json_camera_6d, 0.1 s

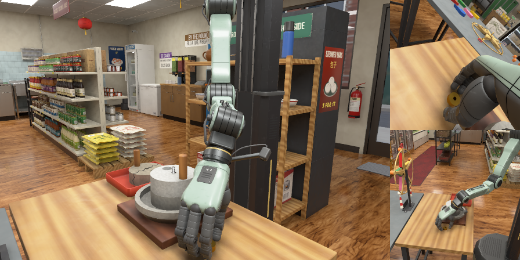R 33 234 576, 0 98 21, -47 19 -86, 43, tips 19 25 148, 27 87 150, 5 88 150, -16 88 146. Camera 371, 0 -98 -21
{"arm": {"position": [0.033, 0.234, 0.576], "rotation": [0.884, 0.101, -0.457, -0.468, 0.189, -0.863], "gripper": 0.043, "thumb": [0.019, 0.025, 0.148], "index": [0.027, 0.087, 0.150], "middle": [0.005, 0.088, 0.150], "ring": [-0.016, 0.088, 0.146]}}

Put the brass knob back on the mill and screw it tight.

{"arm": {"position": [0.032, 0.234, 0.576], "rotation": [0.883, 0.101, -0.458, -0.469, 0.186, -0.863], "gripper": 0.043, "thumb": [0.019, 0.025, 0.148], "index": [0.027, 0.085, 0.149], "middle": [0.005, 0.089, 0.150], "ring": [-0.016, 0.088, 0.146]}}
